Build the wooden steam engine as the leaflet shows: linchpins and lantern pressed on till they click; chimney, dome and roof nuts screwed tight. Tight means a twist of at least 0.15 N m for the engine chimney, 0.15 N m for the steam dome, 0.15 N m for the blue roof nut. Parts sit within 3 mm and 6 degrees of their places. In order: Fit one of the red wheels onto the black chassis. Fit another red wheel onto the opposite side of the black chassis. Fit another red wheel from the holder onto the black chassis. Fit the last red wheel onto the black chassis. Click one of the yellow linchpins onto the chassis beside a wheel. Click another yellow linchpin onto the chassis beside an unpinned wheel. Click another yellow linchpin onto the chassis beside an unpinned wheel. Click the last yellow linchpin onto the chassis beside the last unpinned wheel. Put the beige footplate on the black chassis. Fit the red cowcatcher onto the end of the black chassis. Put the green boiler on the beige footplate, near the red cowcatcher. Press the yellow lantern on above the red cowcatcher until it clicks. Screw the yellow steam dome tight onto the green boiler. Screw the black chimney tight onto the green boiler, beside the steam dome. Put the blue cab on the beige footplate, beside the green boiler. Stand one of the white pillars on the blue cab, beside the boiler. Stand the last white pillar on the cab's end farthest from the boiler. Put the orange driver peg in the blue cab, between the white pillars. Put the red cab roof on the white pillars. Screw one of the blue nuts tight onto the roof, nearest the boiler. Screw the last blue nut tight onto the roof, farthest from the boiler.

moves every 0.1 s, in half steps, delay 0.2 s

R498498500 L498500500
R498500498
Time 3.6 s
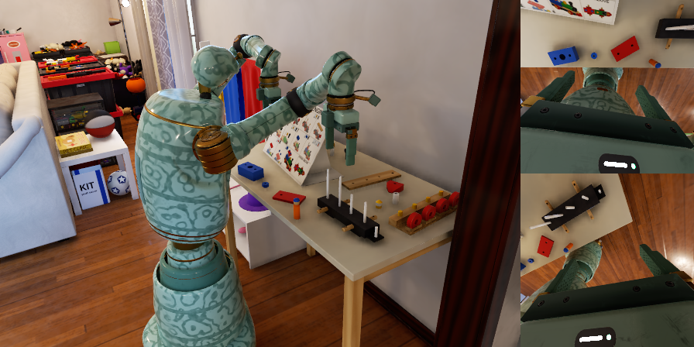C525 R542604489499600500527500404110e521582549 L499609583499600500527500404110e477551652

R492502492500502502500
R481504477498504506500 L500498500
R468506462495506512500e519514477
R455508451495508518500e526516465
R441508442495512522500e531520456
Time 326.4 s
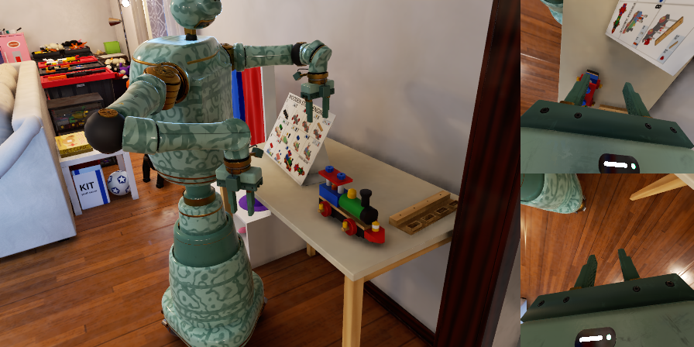C525 R477636476501600500592499462039e411564449 L539608579499600500583501556060e533562651

hold
hold
hold
hold
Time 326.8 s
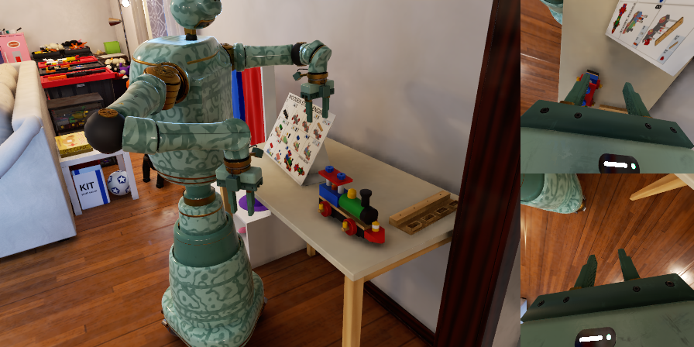C525 R477636476501600500592499462039e411564449 L539608579499600500583501556060e533562651

done
